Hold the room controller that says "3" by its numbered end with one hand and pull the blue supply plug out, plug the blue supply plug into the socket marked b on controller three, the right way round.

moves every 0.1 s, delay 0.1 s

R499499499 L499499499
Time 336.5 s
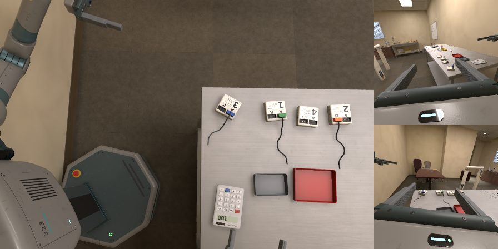C581 R549692203520507598598506479128e478748125 L457689368595507471471495404128e341734342

R499500502 L503501497499499502500
R498502506498501500493 L509504494498497504500
R498506513496501501500 L518510488497494509500
R497509520494502502494 L527516483496492513496
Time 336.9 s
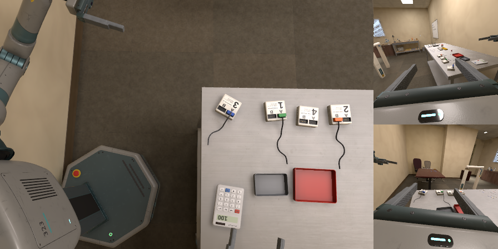C581 R549693205521509597597506478121e478748125 L460691366596511474474492404128e340733343

R496513528492502503500 L533519479495490516500
R496515533491503503494 L537521477494489518496e511482519
R495516536490503503500 L537521477493488518500e522484520
R495517537490504503495 L537521477493488519500e534488519
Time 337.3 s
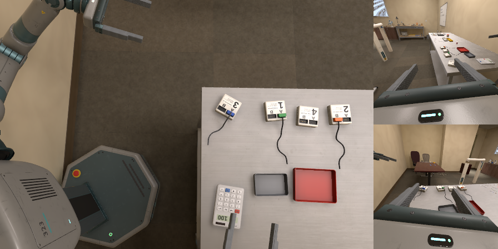C581 R548698216524520595596507475109e481747127 L473699359594530484489481402122e343727349

R495517537490504503500 L536521477493488519500
R495517537489503503494 L536521476494488519496
R495516537489503503500e520497522 L536521476494488519500
R495516537489503503494 L536521476494488518500
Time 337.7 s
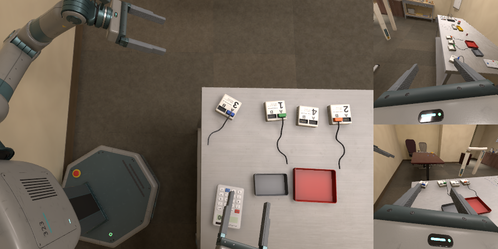C581 R546704230526533590595507470098e487746132 L486707351586550494509472404118e360725354

R495516537490503503500 L535520476493488518500
R494516536490503503494 L535520476493488519497
R494517536490503504500 L534520475493489519500
R494517536489504504494 L534520474494489519500
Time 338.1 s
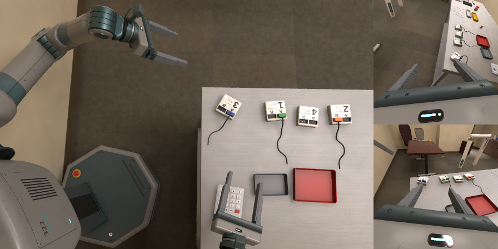C581 R545710243528546584593507465086e494745142 L499715343573568500530469410115e385723354

R494516537489504503500 L534520474494489519500
R494515536489503503494 L534519474494488519497
R494516536490503503500e514495543 L534519474494488519500e563478486
R494516536490503503494e512495545 L533519473494488518500e556468491
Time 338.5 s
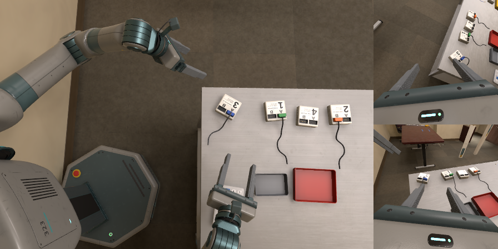C581 R543716256530557576591506460074e500743156 L511722334555583503549471418112e409719348

R493516537490503503500e510494546 L533519474494489518500e552462493
R493515537489503503494 L532518474493489518496e551460490
R494515536489503504500e514486538 L532518474493488518500e552459485
R494515536489503503494e521479529 L532518474494488518500e553461478
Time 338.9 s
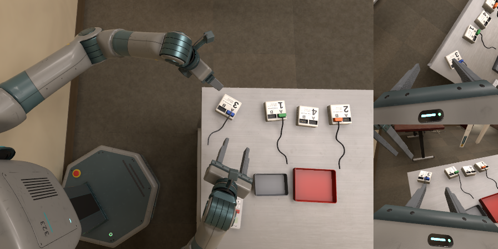C581 R541723270530568567590504456062e503740171 L523729325534594503566478428108e428705345

R494515536490504503500e526472522 L533517473494488518500e555467467
R493516535490503503496e527469521 L533517473493489518497
R494514532491503503500e524470521 L531516473493489517500
R495512527492502503500e519473521 L529515475494490516500
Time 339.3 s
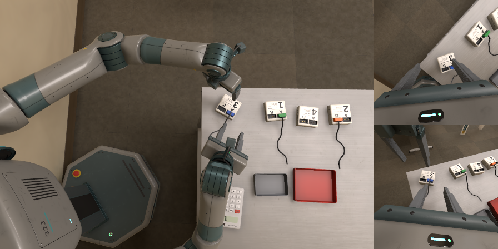C581 R539729282530577556588501452052e512730179 L535736316512599498579489440105e447694332

R496509522493502502500e514478519 L525513477495491514500
R496506517495502502500e508485517 L520510481496493511500
R496504512497501501500e503492514 L514507486497495507500
R497501507499500501497 L507503492499497503500
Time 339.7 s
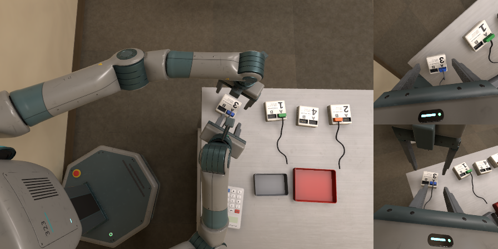C581 R539732289529582550586500449052e516724185 L544740309496600493586499448105e461684314

R498500503499500500497
R499499501500500500500
hold
L498500500
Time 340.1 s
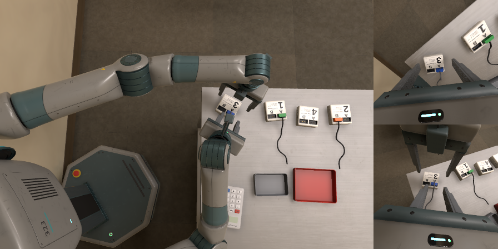C581 R538732290529582550586500449049e516724186 L545741309496600493586500449105e462683312

hold
hold
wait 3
R498498500 L497498500
R497498500 L496498500
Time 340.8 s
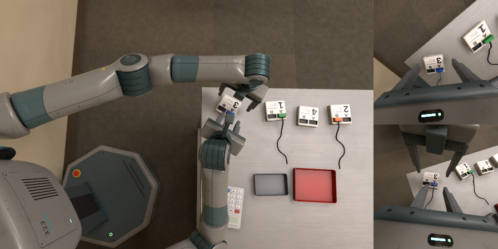C581 R538732290529582550586500449049e516724186 L545741308496600493586500449105e462683312

hold
L497498499
hold
hold
hold
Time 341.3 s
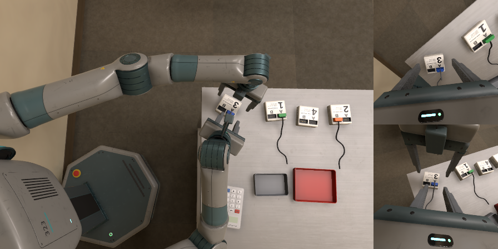C581 R538732290529582550586500449049e516724186 L544740308496600493586500449105e462683313

R501506506 L496505500
R503513512 L494513501500500500493
R504518515 L493523501
R504518516500500500497 L494527501500500500493
R504516513 L495526499
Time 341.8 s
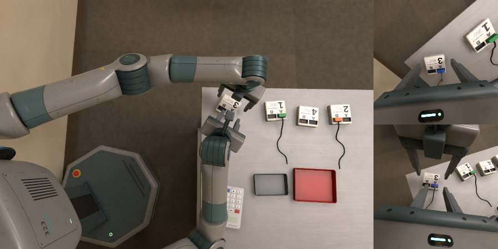C581 R539736294529582549586500449048e514725188 L543746309496600493586500449094e460688314

R504512510 L496521499
R503510507 L497516498
R502509506500500500496 L498510499500500500490
R502510506 L498505499
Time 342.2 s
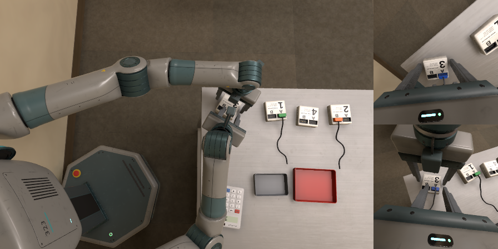C581 R541741297529582549586500449042e513726190 L542754308496600493586500449084e460691313

R502509506 L498501500500500500460
R502508506 L498499500500500500460
R502506505 L498499500500500500490
R501504503 L498499500500500499490
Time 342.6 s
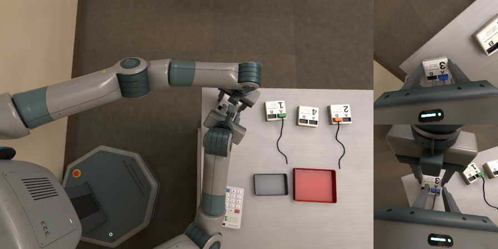C581 R542745299529582549586500450042e512727191 L542754308495600493586500449074e460691313

L498499500500500499490
hold
R499499500500500499495 L498499499500500500500
hold
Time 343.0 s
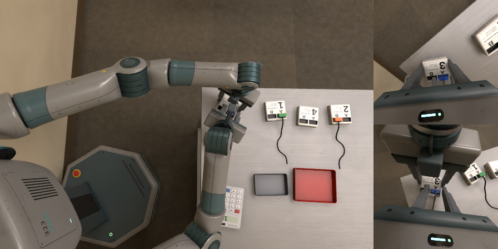C581 R543746300529582549586500449040e512727191 L542754308496600492586500449075e459691313

L499500499
L499503500
L499507500
L498508500
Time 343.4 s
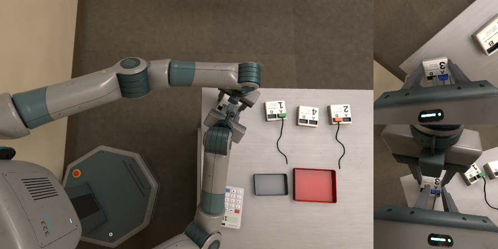C581 R542746300529582549586499449037e512727191 L542754308495600493586500449075e460691313

R500499500500500500463
R500500500
hold
hold
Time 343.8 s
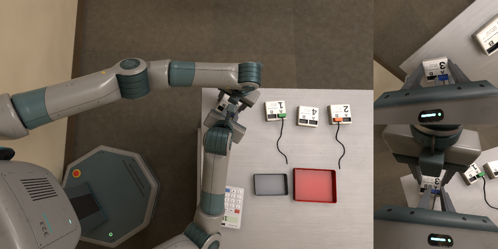C581 R542746300529582549586499449027e512727191 L542754308495600493586500449075e460691313

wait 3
R499497500
R499494500
R499491500
R499487500
R499483500
R498481501
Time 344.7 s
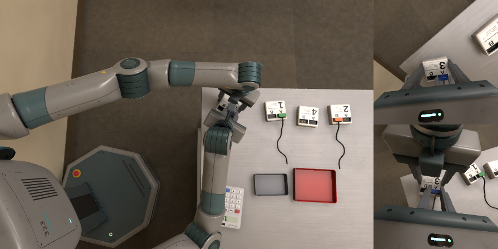C581 R542745300529582549586499449027e513726192 L542754308495600492586500449075e460691313

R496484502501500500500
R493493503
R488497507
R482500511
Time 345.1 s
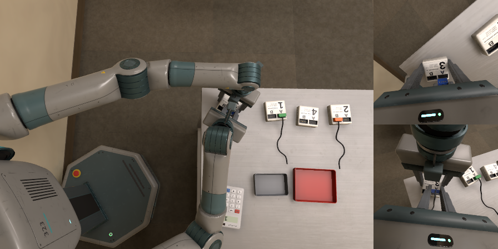C581 R541739300529582550586500449027e513724193 L542755308496600493586500449075e460691313

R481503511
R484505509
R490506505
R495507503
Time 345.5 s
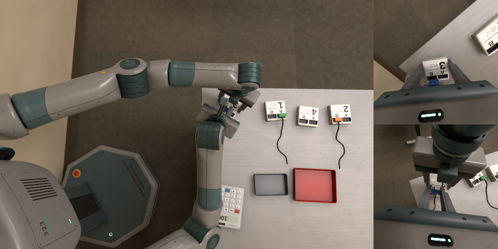C581 R535741304529582549586500449027e511726196 L542755308496600493586500449075e460691313

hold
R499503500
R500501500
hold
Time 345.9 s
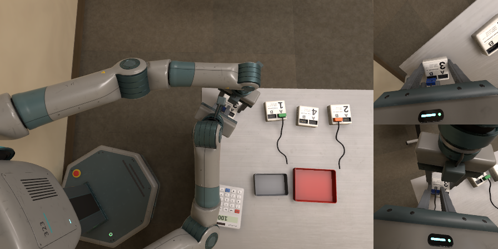C581 R534742304529582550586500449027e511727196 L542755308496600493586500449075e460691313

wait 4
R500500500
hold
hold
R500500500502500499500
R500501500503500498500
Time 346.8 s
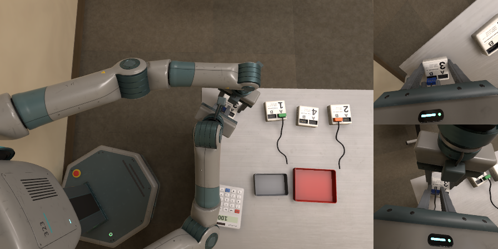C581 R535742304529582550586500449027e511727196 L542755308496600493586500449075e460691313

R500502500503500497500
R500503500502500498500e495507497
R500503500
R500504501
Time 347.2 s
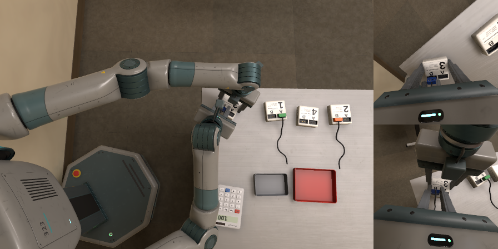C581 R535743304531579552586499449027e509729194 L542755308496600493586500449075e460691313

R499504501
R500505500
hold
hold
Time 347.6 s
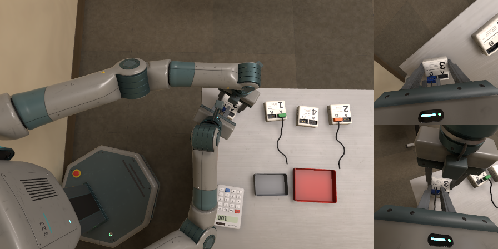C581 R535744304531579553586499449027e509730194 L542755308496600493586500449075e460691313

hold
R500507500
R500511500
R500514500
R500516500
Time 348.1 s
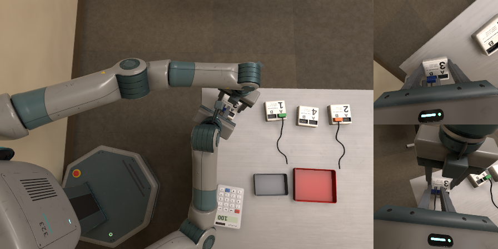C581 R535745304532579553586499450027e509730193 L542755308496600493586500449075e460691312

hold
hold
hold
R500506499
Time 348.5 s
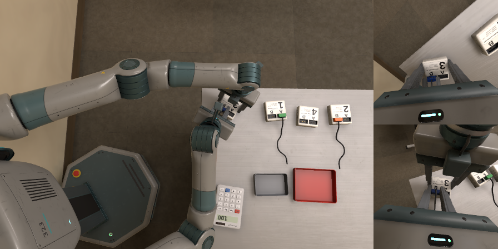C581 R535746304532578554586500449027e508731193 L542755308496600493586500449075e460691312

R500502499
R500500499
R499498500
R499497500
hold
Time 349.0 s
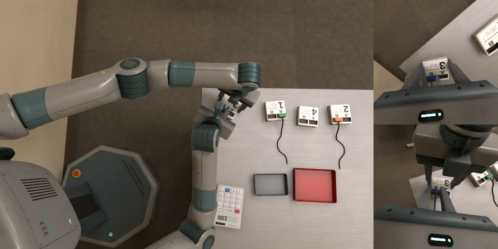C581 R535746304531579553586500449027e509730193 L542755308496600493586500449075e460691313

hold
R500498500500500500521 L498506500
R500499500 L498503500
L498501499
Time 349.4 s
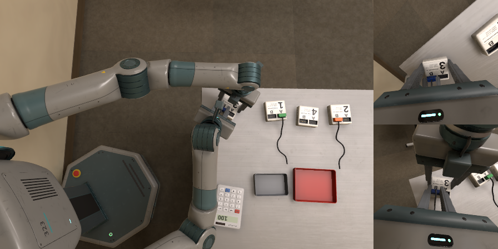C581 R535746305531579552586500449047e509730194 L542755308496600493586500449075e460691313

L498499499500500500519
hold
hold
hold
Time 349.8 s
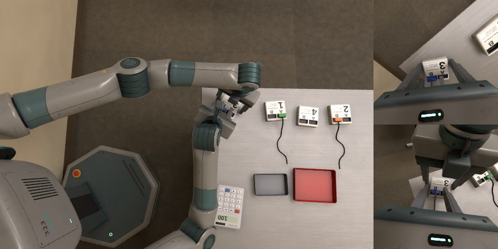C581 R535746305531579552586500449048e509730194 L542755308495600493586500449094e460691313

R498499499 L498497500
R497495496 L499492501
R495488492 L499484501500500500506
R491478486 L499471502
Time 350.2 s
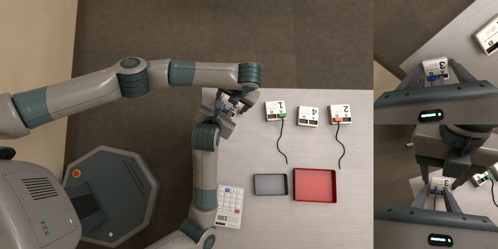C581 R535745304531579552586500449048e509730193 L542753308495600493586500449094e460690313

R487469481 L498460502
R485465477e517484490 L494454501
R485465477e520479488 L490454500
R488472481e519479489 L489463499
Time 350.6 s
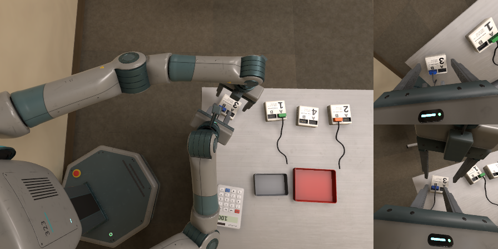C581 R531735297531579553586500449048e514725189 L541740309496600493586500449100e460685317

R490480487e514483493 L491474499499500500500
R494489493 L494486499
hold
hold
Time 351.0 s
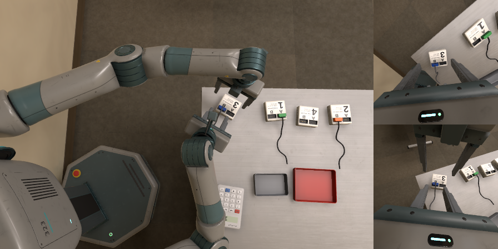C581 R528728293531579552586499449048e517721188 L539731309496600492586500449100e459683320

hold
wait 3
R498498500
hold
hold
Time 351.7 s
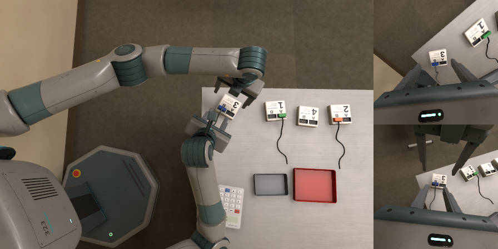C581 R528728293531579552586500449048e518721188 L539731309496600492586500449100e459683319

hold
hold
hold
hold
